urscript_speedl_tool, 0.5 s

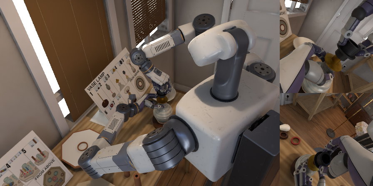R 38 817 906, 0 100 0, 94 0 -33, 34, tips 14 22 124, 23 71 125, 7 70 124, -10 40 65, -21 39 59. L 33 909 907, 95 31 -3, -3 0 -100, 36, tips 15 -21 124, 24 -69 125, 6 -73 125, -10 -43 56, -22 -42 51. Base. Camera 1066, -6 67 74, 100 9 0

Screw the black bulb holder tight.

speedl(in_tool([-0.002, -0.001, 0.004, 0.02, 0.01, 2.03]), a=5) # right
rq_move(211) # right
set_thumb([0.002, 0.023, -0.006]) # right
set_index([-0.001, -0.016, -0.003]) # right
set_middle([0.000, -0.014, -0.004]) # right
set_ring([0.000, 0.000, -0.008]) # right
set_little([0.002, 0.002, -0.005]) # right
speedl(in_tool([0.000, 0.000, 0.000, 0.00, 0.00, 0.00]), a=5) # left
rq_move(200) # left
set_thumb([0.000, 0.000, 0.000]) # left
set_index([0.000, 0.000, 0.000]) # left
set_middle([0.000, 0.000, 0.000]) # left
set_ring([0.000, 0.000, 0.000]) # left
set_little([0.000, 0.000, 0.000]) # left
set_base([0.000, 0.000, 0.000])
